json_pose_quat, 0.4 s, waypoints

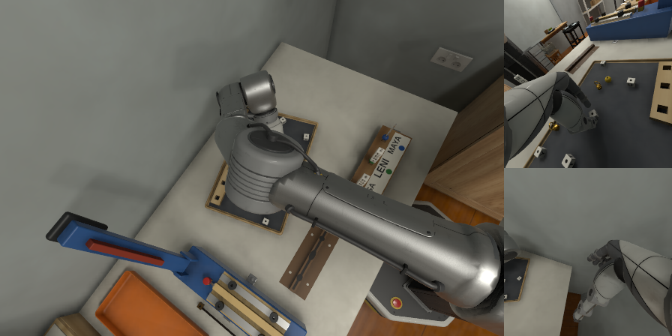R 623 -41 461, 0 0 -100, 100 0 0, 104, tips 9 -10 133, 25 112 135, 7 113 135, -11 113 131. L 584 289 36, 2 14 -99, 98 -20 0, 12, tips 15 -31 134, 16 -72 135, 7 -47 80, -11 -43 71. Camera 331 442 778, 34 -12 -93, -63 -77 -13
{"right": {"position": [0.623, -0.041, 0.461], "rotation": [0.000, -0.707, -0.707, 0.001], "gripper": 0.104, "thumb": [0.009, -0.010, 0.133], "index": [0.025, 0.112, 0.135], "middle": [0.007, 0.113, 0.135], "ring": [-0.011, 0.113, 0.131]}, "left": {"position": [0.584, 0.289, 0.036], "rotation": [0.046, -0.771, -0.633, -0.054], "gripper": 0.012, "thumb": [0.015, -0.031, 0.134], "index": [0.016, -0.072, 0.135], "middle": [0.007, -0.047, 0.080], "ring": [-0.011, -0.043, 0.071]}}

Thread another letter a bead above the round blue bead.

{"right": {"position": [0.624, -0.041, 0.461]}, "left": {"position": [0.584, 0.289, 0.024], "gripper": 0.003, "thumb": [0.016, -0.037, 0.134], "index": [0.017, -0.065, 0.135], "middle": [0.007, -0.047, 0.081], "ring": [-0.010, -0.043, 0.071]}}
